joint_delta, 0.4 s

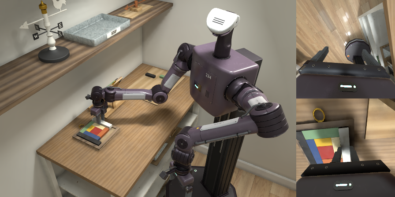R joints 25 9 19 71 2 -98 34, 551 -410 50, 0 0 -100, -84 -55 0, 26. L joints -49 131 30 116 -55 12 147, 424 286 174, 0 0 -100, 0 -100 0, 110. Torso joints 790. Base. Camera 845 831 1152, -36 -72 -60, -89 45 0

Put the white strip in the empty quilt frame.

R502499497491501508502490 L500500500499500500500500 B500500500
